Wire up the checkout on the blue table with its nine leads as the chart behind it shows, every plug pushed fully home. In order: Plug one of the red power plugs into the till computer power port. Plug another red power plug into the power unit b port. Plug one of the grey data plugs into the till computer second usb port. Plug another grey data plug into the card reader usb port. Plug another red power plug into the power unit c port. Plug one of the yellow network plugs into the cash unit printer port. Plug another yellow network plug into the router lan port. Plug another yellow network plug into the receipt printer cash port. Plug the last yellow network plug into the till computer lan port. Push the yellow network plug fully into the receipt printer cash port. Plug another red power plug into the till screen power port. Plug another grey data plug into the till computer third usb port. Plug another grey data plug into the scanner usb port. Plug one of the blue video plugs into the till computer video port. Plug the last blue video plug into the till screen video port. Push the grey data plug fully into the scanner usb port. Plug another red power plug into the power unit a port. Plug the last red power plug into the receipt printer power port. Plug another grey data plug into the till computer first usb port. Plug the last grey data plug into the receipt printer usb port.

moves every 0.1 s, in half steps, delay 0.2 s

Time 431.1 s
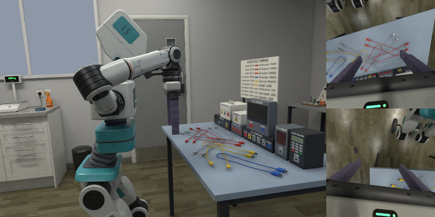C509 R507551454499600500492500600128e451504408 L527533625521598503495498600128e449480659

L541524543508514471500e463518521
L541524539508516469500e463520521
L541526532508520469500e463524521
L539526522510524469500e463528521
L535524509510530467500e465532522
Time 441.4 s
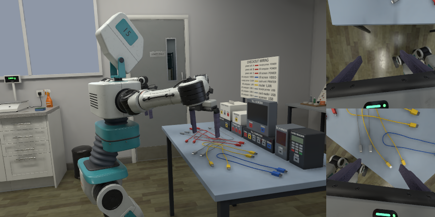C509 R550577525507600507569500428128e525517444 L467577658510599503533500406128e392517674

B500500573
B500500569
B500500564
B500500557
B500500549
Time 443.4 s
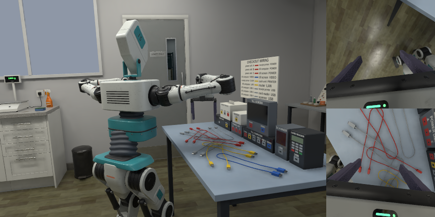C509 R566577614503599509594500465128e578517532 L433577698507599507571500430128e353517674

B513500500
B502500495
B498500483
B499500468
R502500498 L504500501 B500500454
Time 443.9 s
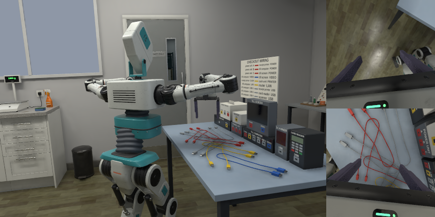C509 R571577621503600509593500464128e585517542 L439577706507599507571500429128e361516685

R502500498500502500500 B501500443
B501500436
B501500431
L502500500 B500500430
B500500433
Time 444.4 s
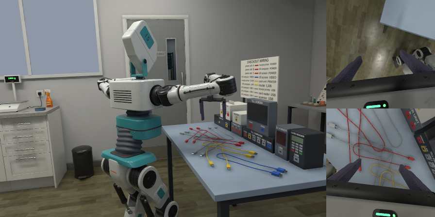C509 R577577592506599508582500443128e571517512 L469577706509599505553500415128e388516704

B500500440
B500500449
B500500461
L498500500 B500500476
R500500502 L498500502 B500500490
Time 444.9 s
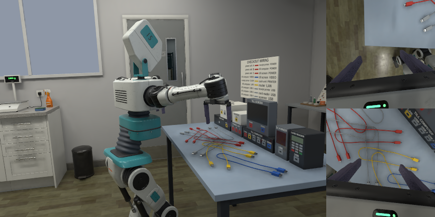C509 R576577566507599507569500428128e556517490 L494577700509599503534500406128e412516714

L497500504
L498500502
hold
hold
hold
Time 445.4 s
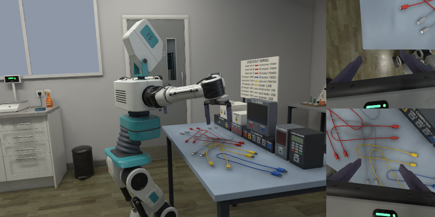C509 R576577563507599507567500426128e552517486 L496577699510599503531500405128e417517715

R510508510505516495460
R520514520511532488460
R526520525512542482460
R529522528511548478500
R533522531511550476500
R533522529509550475460
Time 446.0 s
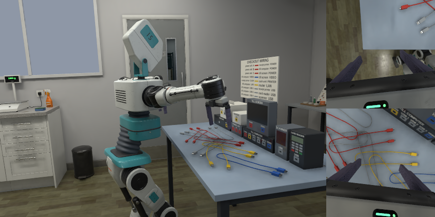C509 R580581567520598510546500411120e553518488 L496577699510599503531500405128e417517715

R533522527507550475460e533484551
R533522527505552474460e540484567
R532518525501552474460e544490586
R530520522499552473460e544496600
R529524518497552473471e538500607
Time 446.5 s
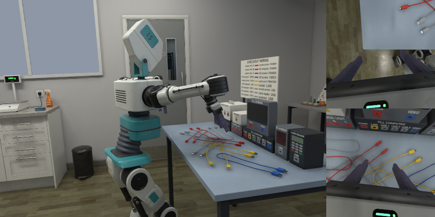C509 R589586575543590501503500400072e561515499 L496577699510599503531500405128e417516715

R526526515495552475500
R518528510492550478500
R511532504490544480500
R506536499491534484500
R502534498494524489500
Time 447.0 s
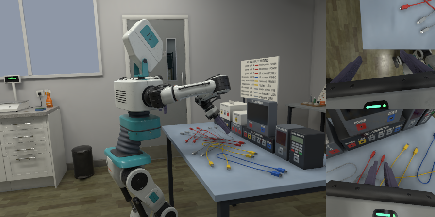C509 R596594579557576468452500412021e570519533 L496577699510599503531500405128e417517715

R500522498
hold
R500500500500500500500
hold
R500500500
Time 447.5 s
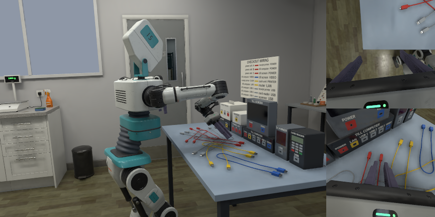C509 R596600579556571457439500421021e571523540 L496577699510599503531500405128e417517715

R503500496
R522506482500502500500
R539514467500506500500
R542524463502506500500
R534528472500504500500
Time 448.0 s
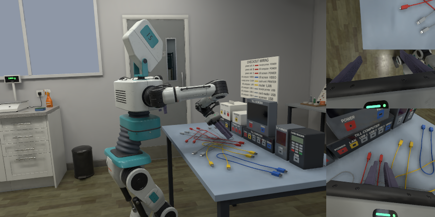C509 R598601578556570456439500421021e571523539 L496577699510599503531500405128e417517715

R522528484500504500500
R510526492
R505516497
hold
hold
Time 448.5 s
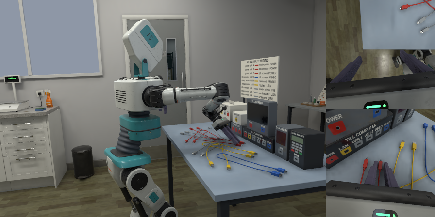C509 R606608571554571454435500424021e571527535 L496577699510599503531500405128e417517715

R500500500500498500479
R500500500
R500500500500500500500
hold
hold
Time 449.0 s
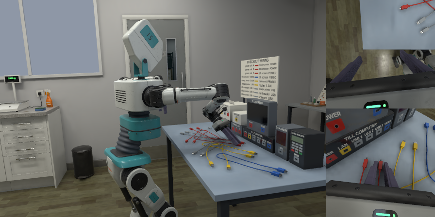C509 R606608571554571455436500423021e571527534 L496577699510599503531500405128e417517715

hold
R498496500
R498480500e499482496
R500462502500498500500
R501452506500486500500
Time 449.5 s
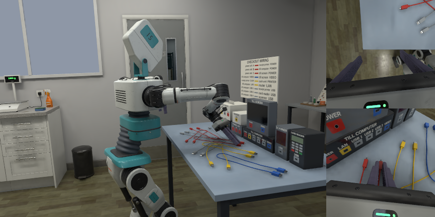C509 R606608571554571454436500424012e571525534 L496577699510599503531500405128e417517715

R502450511500474500500
R502452519498468500500
R500456529498466500500
R497464538500466500500
R495472546500466500500
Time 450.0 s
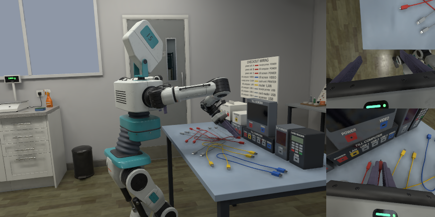C509 R606595574562571466453500412012e570518527 L496577699510599503531500405128e417517715

R494482554500466500500e498480502
R495490556500466500500
R499502557500466500500
R504514554500466500500
R516522544500466500500
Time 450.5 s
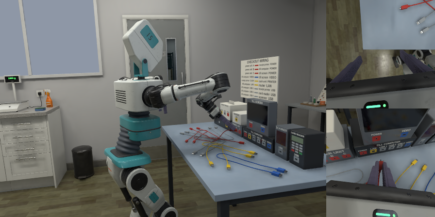C509 R605589588570571488483500401012e569514527 L496577699510599503531500405128e417517715

R528528534500466500500
R538532524502470500500
R542534516502476500500
R544534513500486500500e501510494
R541530508
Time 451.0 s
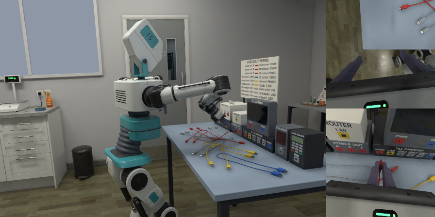C509 R611595598570571508511500401012e569517524 L496577699510599503531500405128e417517715

R526518505
R508506500
hold
hold
R500500500
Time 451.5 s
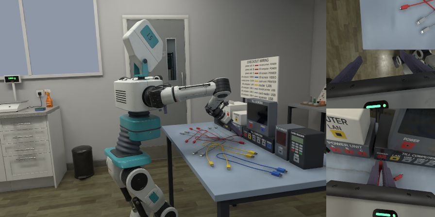C509 R619602600570571512517500401012e570520525 L496577699510599503531500405128e417517715

R504500501500500498500
R510500500502500492500
R514500501502500492500
R514502501
R512500502
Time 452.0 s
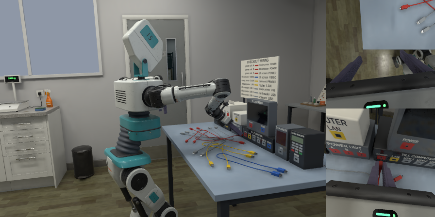C509 R620602600572568512517500401012e570520525 L496577699510599503531500405128e417517715

R514500503
R518500503
R526498503
R528498503
R526498503
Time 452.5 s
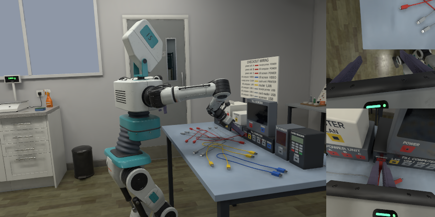C509 R623602600572569512517500401012e570521525 L496577699510599503531500405128e417517715

R516500501
R500500500
R494500499
hold
hold
